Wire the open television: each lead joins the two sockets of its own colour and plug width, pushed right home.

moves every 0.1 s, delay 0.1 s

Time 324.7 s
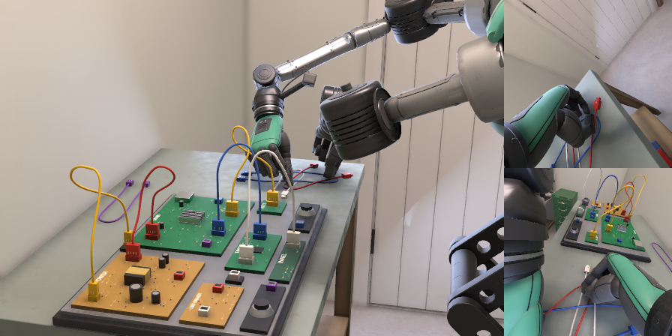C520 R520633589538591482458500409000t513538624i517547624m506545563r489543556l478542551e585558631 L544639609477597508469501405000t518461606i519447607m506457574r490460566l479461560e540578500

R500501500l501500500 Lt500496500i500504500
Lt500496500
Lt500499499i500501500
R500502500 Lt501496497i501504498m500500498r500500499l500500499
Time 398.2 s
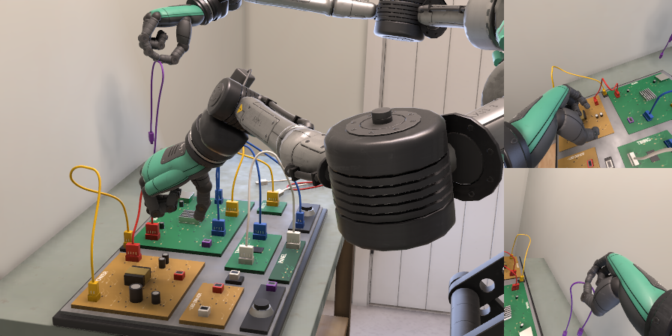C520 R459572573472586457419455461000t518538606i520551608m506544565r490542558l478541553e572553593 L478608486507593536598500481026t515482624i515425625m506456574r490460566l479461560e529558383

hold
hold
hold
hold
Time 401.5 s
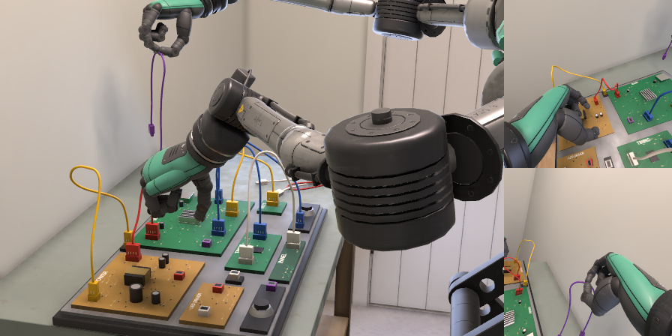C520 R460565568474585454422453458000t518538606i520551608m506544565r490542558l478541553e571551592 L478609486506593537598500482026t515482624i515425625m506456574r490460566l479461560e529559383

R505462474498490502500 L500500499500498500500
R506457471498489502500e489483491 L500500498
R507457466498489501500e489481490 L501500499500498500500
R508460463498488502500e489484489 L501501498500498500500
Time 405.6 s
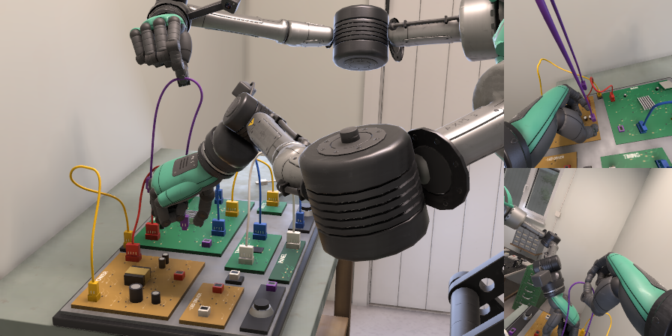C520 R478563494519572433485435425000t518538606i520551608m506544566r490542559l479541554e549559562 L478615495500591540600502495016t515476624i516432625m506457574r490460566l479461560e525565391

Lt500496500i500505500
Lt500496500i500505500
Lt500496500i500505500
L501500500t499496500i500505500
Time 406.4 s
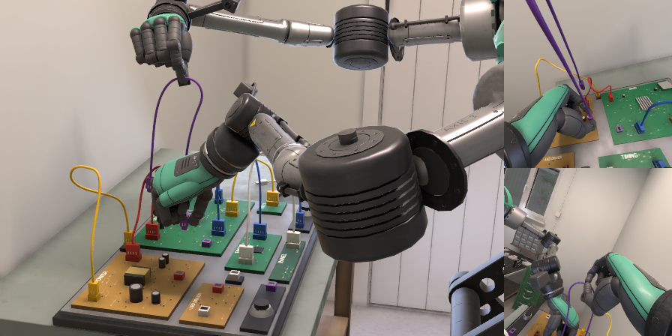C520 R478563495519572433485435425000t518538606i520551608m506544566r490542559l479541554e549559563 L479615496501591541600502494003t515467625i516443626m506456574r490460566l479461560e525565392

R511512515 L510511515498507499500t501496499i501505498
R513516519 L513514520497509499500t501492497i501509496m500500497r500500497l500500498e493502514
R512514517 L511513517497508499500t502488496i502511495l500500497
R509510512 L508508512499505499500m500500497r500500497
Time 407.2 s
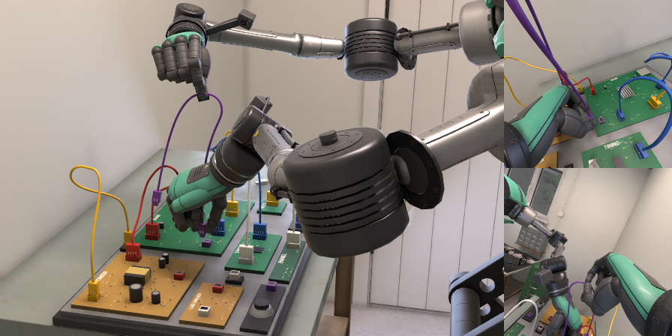C520 R484570503519572433485435425000t518538606i520551608m506544566r490542559l479541554e555566571 L484622504507593537598500481001t515466624i516444625m506456569r490460561l479461555e522567398

hold
Li502512496m500500497r500499497l500500498
hold
R501500502 L501500502m500500497l500499498
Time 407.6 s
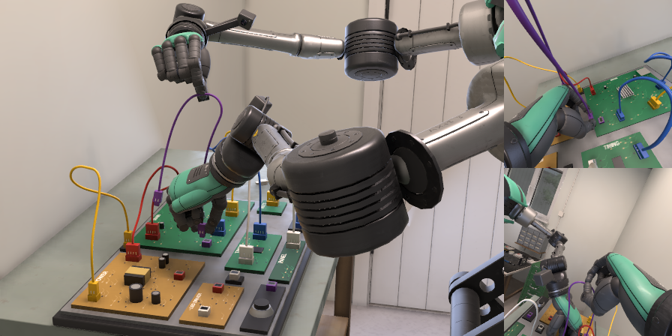C520 R484570503519572433485435425000t518538606i520551608m506544566r490542559l479541554e555566571 L484622504507593537598500481001t515466624i517444626m506456565r490460558l479460553e522567398

R503501507 L503501507500499500500
R504502511 L504502510500498501500m500499498r499499499l500499499
R504503511 L504502511499497501500
R503505507 L503504508
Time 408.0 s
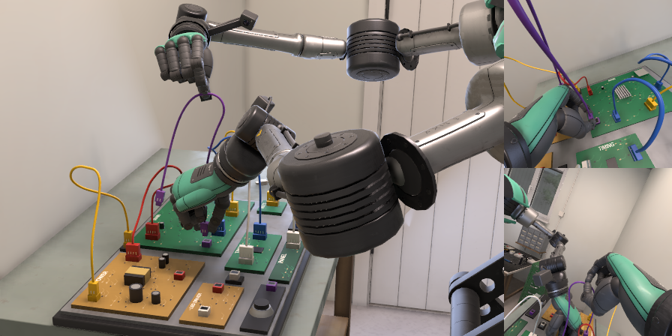C520 R485571507519572433485435425000t518538606i520551608m506544566r490542559l479541554e556566573 L485623508506593536599500484001t515466624i517444626m506455563r490459557l478459551e521569401

R501507503 L501507504r500498499l500499499
R500507501 L500508500
R500506500e501499502 L500507499
L500505500
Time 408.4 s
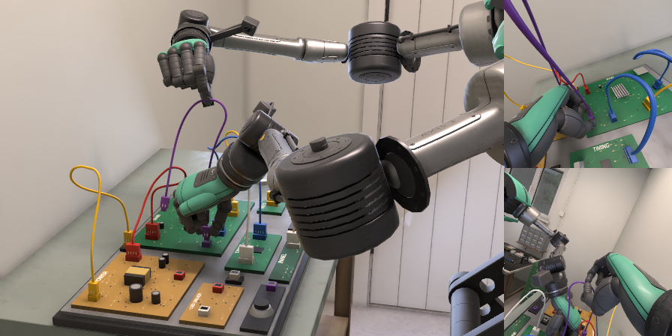C520 R485574508519572433485435425000t518538606i520551608m506544566r490542559l479541554e557567573 L486626509505593536599501484001t515466624i517444626m506455563r490457556l478458550e521570403

R500501500 L501503500
hold
hold
hold
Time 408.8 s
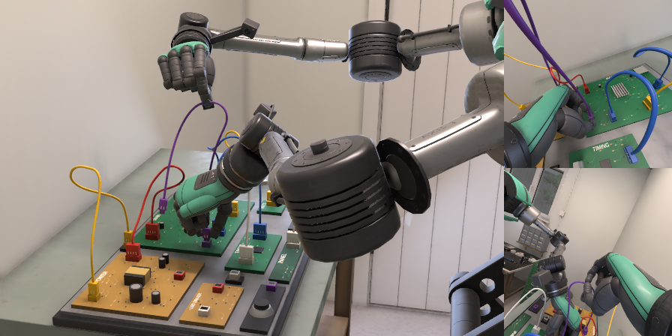C520 R485575508519572433485435425000t518538606i520551608m506544566r490542559l479541554e557567573 L486626509505593536599501484001t515466624i517444626m506455563r490457556l478458550e522571403

hold
hold
hold
L500504499t502486496i502515494l500500501
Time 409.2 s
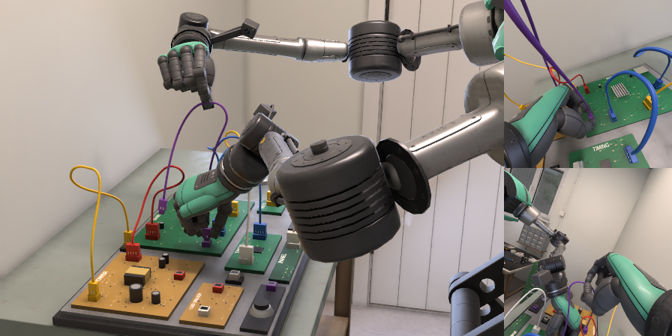C520 R485575508519572433485435425000t518538606i520551608m506544566r490542559l479541554e557567573 L486626509505593536599501484001t515466624i517444626m506455563r490457556l478458550e522571403

L501507499t503477491i504523489m500500501r500500501
L501509499t503472488i505528485
L501509499t503471488m500499500
L501508499m500500499r500500499
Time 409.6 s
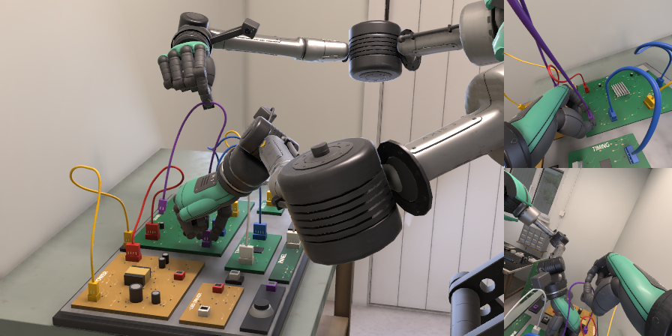C520 R485574508519572433485435425000t518538606i520551608m506544566r490542559l479541554e557567573 L486627509505593537599501484000t515465624i516445625m507455564r490457557l478458551e522571403

hold
hold
hold
L501504499t501485495i502515494
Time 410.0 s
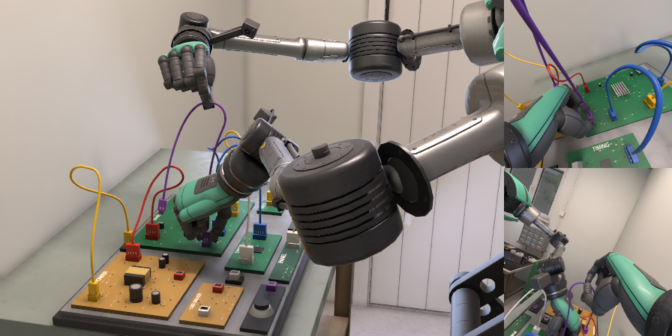C520 R485574508519572433485435425000t518538606i520551608m506544566r490542559l479541554e557567573 L486627509505593537599501484000t515465624i516445625m507455563r490457556l478458551e522571403

L501502499t500499500i500501500
L501500499t500501500i500499500
L500497497t500502500i500499500
L498493494t500502499i500499499e500493495
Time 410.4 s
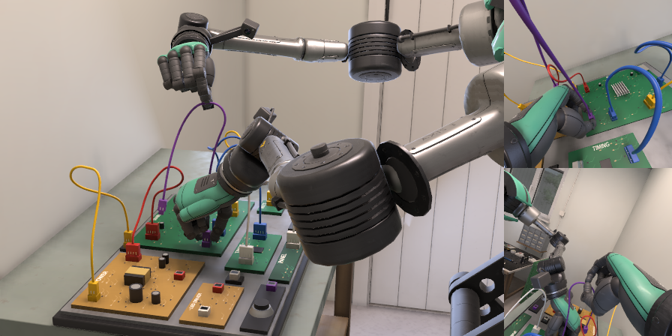C520 R485575508519572433485435425000t518538606i520551608m506544566r490542559l479541554e557567573 L486627508505593536599500484004t515467624i516442626m507455563r490457556l478458551e522571402

L496489490t500503499i500499499e500490491
L492484487500499500500t500508500i499490499m500501504r500501504l501502502
L487480485t500513500i499485500l500501503
L481474486501499500500t500512501i499485501m500501508r500502507l501502505
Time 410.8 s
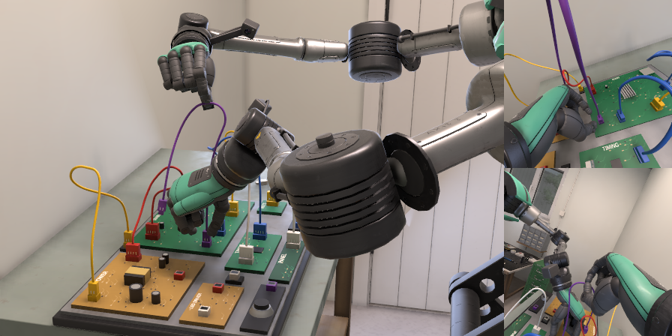C520 R485575508519572433485435425000t518538606i520551608m506544566r490542559l479541554e557567573 L482621503505593536599500485014t515475624i515434625m507456566r490458559l478460553e522567398

L477472488501498500500m500500505
L477472490t500503500i500496500m500500506r500500503l500500502
L480476493500498499500m500500504r500500502l500500502
L485483495i500499500r500500502
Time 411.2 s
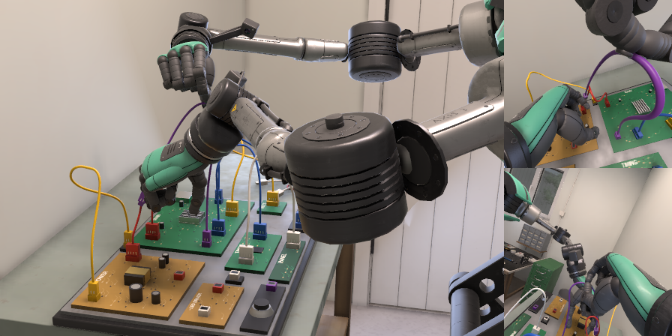C520 R485574508519572433485435425000t518538606i520551608m506544566r490542559l479541554e557567573 L473610499504593537599500488026t515482624i515425625m507456573r490459563l478460557e522562396

L491489497e499492500
L496494498r500500502l501500502
Lr500501501
L500501500
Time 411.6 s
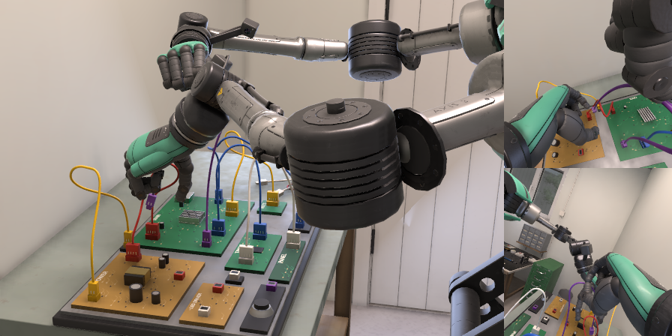C520 R485575508519572433485435425000t518538606i520551608m506544566r490542559l479541554e557567573 L470607498505593537599500488026t515482624i515425626m507456574r490459566l479461559e522560396

hold
hold
hold
hold
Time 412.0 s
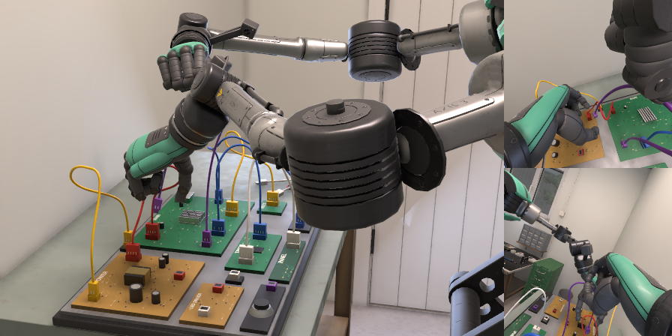C520 R485575508519572433485435425000t518538606i520551608m506544566r490542559l479541554e557567573 L470607498504593537599500488026t515482624i515425626m507456574r490460566l479460559e522560396

hold
hold
hold
hold
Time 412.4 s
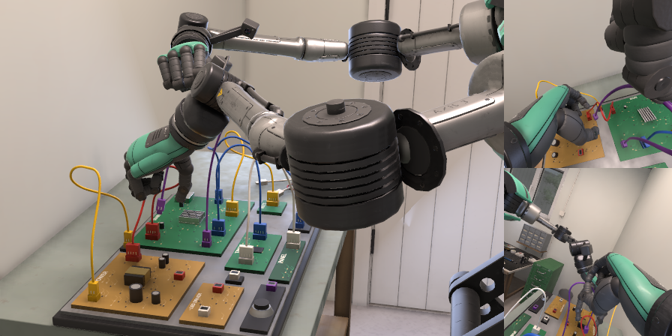C520 R485575508519572433485435425000t518538606i520551608m506544566r490542559l479541554e557567573 L470607498504593537599500488026t515482624i515425626m507456574r490460566l479460559e522560396

hold
R504500498 L503500498
R508500496 L507500496
R512501493 L512501493
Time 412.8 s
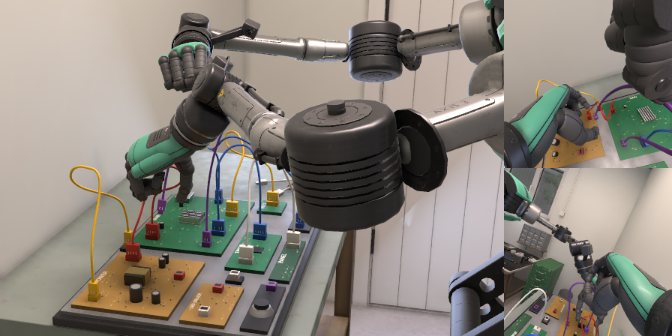C520 R487575507519572434485435425000t518538606i520551608m506544566r490542559l479541554e558567574 L471607497504593537599500488026t515482624i515425626m507456574r490460566l479460559e522560395

R514501492 L515502492
R513501493 L513502493
R509500495 L509501495
L504500497500500500500
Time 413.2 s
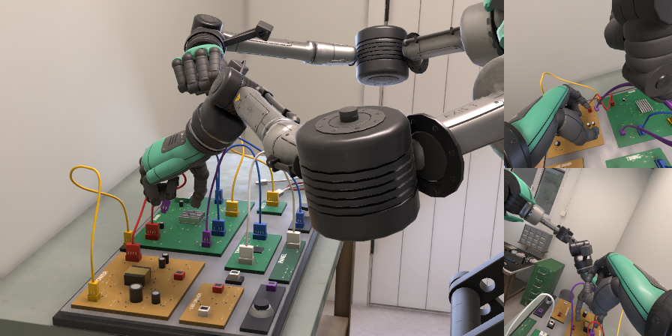C520 R492575504519572434485435425000t518538606i520551608m506544566r490542559l479541554e561570578 L476608494504593537599500488026t515482624i515425626m507456574r490460566l479460559e524560391

R501500499
hold
hold
hold
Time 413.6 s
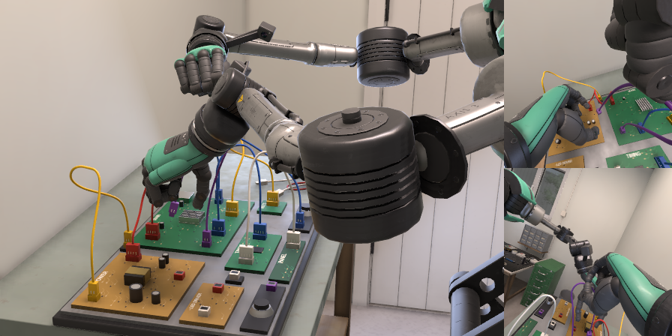C520 R492575504519572433485435425000t518538606i520551608m506544566r490542559l479541554e562570578 L477608494504593537599500488026t515482624i515425626m507456574r490460566l479460559e525560391

hold
hold
hold
hold
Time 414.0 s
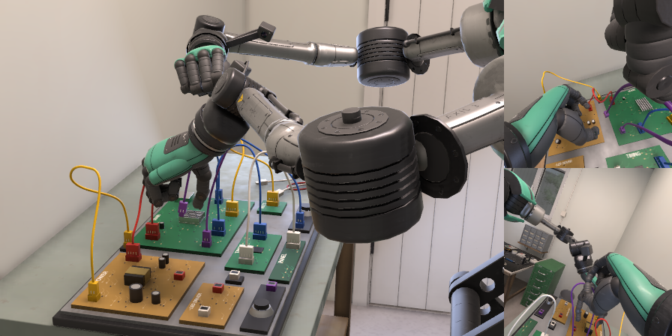C520 R492575504519572433485435425000t518538606i520551608m506544566r490542559l479541554e561570578 L477608494504593537599500488026t515482624i515425626m507456574r490460566l479460559e525560391

hold
hold
hold
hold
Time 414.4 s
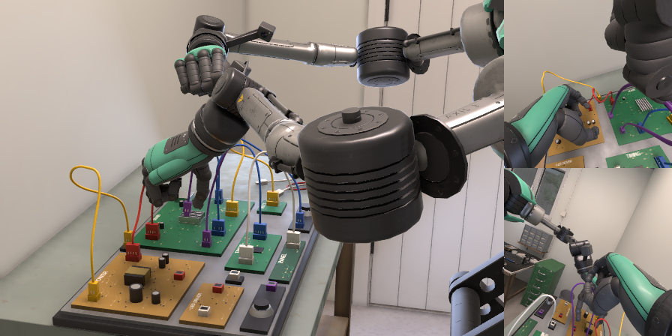C520 R492575504519572433485435425000t518538606i520551608m506544566r490542559l479541554e561570578 L477608494504593537599500488026t515482624i515425626m507456574r490460566l479460559e525560391

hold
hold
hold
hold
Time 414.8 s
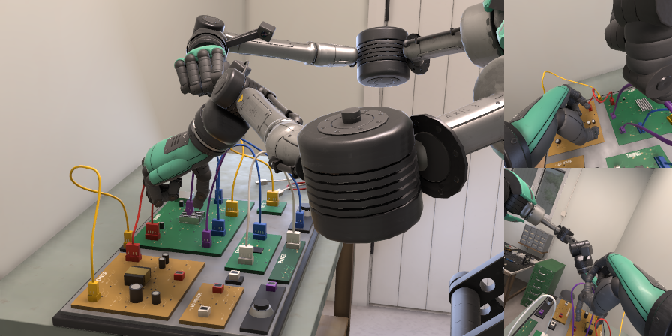C520 R492575504519572433485435425000t518538606i520551608m506544566r490542559l479541554e561570578 L477608494504593537599500488026t515482624i515425626m507456574r490460566l479460559e525560391

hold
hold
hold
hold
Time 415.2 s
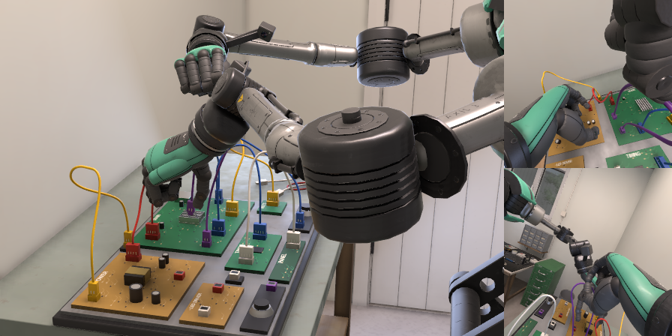C520 R492575504519572433485435425000t518538606i520551608m506544566r490542559l479541554e561570578 L477608494504593537599500488026t515482624i515425626m507456574r490460566l479460559e525560391

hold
L501501502500500501500t500497501i500505500
L502502505t500491501i500506500
L504504508501499502500t500494500i500506500
L504505510501498502500t500495500i500506500
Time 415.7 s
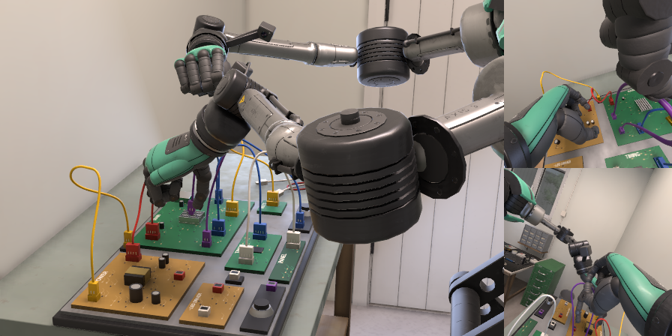C520 R492575504519572433485435425000t518538606i520551608m506544566r490542559l479541554e561570578 L477608495503593537599501489019t515477625i515429626m507456574r490460566l479460559e524561392

L504505511501499503500t500496499i500505499
L504505511500499503500t501487497i502513497m500500498r500499498l500500498
L504505511500499503500t500499500i500502500m500500501r500499500l500501500e496503509
L504505512501499503500t500492498i501509498m500500499r500500499l500500499e496503509
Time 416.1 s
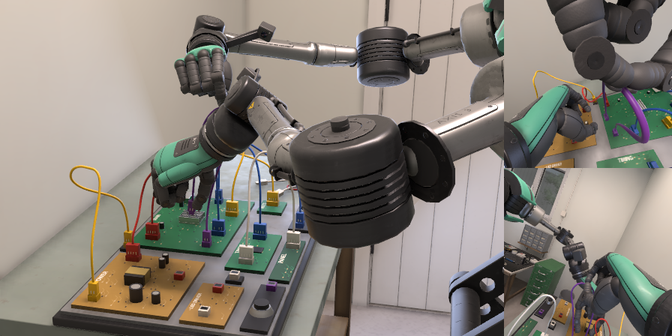C520 R492575504519572433485435425000t518538606i520551608m506544566r490542559l479541554e561570578 L479611500499592538599505491006t516468623i516439624m507456573r490460565l479460559e523564396

L504504511501499503500t499505501i499495501m500500502r500500501l500500501
L505505510501499502500i499496501
L503504508500499502500
L502503506500499501500
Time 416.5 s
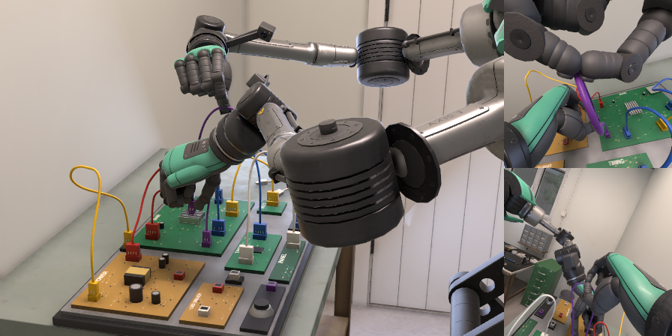C520 R492575504519572433485435425000t518538606i520551608m506544566r490542559l479541554e561570578 L480613505495592539599509492010t515471624i515436625m507456575r490460565l479461559e521566399

L501501504
L501500501
hold
hold
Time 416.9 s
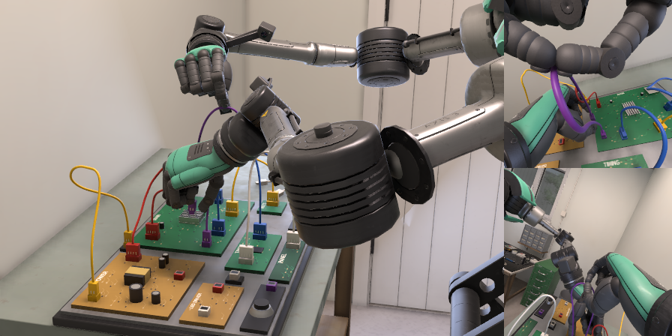C520 R492575504519572433485435425000t518538606i520551608m506544566r490542559l479541554e561570578 L481613506494592539599509493012t515472624i515435626m507456575r490459566l479461559e521566400

R502501495 L501501495
R503503490 L502503489
R504504482 L504505482
R504504477 L505505479
